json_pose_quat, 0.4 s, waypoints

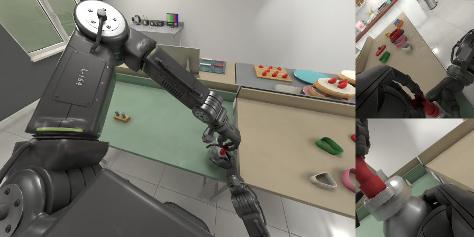R 420 -15 881, 33 92 -20, 94 -34 1, 66, tips 15 0 104, 17 78 105, 4 79 106, -10 79 102, -22 75 92. L 395 -25 997, 0 0 -100, -30 95 0, 10, tips 11 -29 104, 21 -56 106, 2 -47 104, -8 -34 53, -18 -33 48. Base. Head 27 48. Camera 122 36 1399, 59 30 -75, 45 -89 0
{"right": {"position": [0.420, -0.015, 0.881], "rotation": [0.359, -0.632, -0.449, -0.520], "gripper": 0.066, "thumb": [0.015, 0.000, 0.104], "index": [0.017, 0.078, 0.105], "middle": [0.004, 0.079, 0.106], "ring": [-0.010, 0.079, 0.102], "little": [-0.022, 0.075, 0.092]}, "left": {"position": [0.395, -0.025, 0.997], "rotation": [0.002, 0.152, -0.988, 0.001], "gripper": 0.010, "thumb": [0.011, -0.029, 0.104], "index": [0.021, -0.056, 0.106], "middle": [0.002, -0.047, 0.104], "ring": [-0.008, -0.034, 0.053], "little": [-0.018, -0.033, 0.048]}, "base": [0.000, 0.000, 0.000], "head": [0.464, 0.842]}

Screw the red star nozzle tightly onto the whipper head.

{"right": {"position": [0.421, -0.016, 0.877], "rotation": [0.362, -0.635, -0.445, -0.516], "gripper": 0.051, "thumb": [0.015, 0.050, 0.091], "index": [0.016, 0.047, 0.102], "middle": [0.003, 0.064, 0.104], "ring": [-0.010, 0.074, 0.103], "little": [-0.022, 0.073, 0.092]}, "left": {"position": [0.396, -0.026, 0.998], "rotation": [0.001, -0.068, -0.998, -0.001], "gripper": 0.000, "thumb": [0.014, -0.041, 0.100], "index": [0.018, -0.047, 0.103], "middle": [0.005, -0.044, 0.103], "ring": [-0.008, -0.034, 0.050], "little": [-0.017, -0.033, 0.045]}}
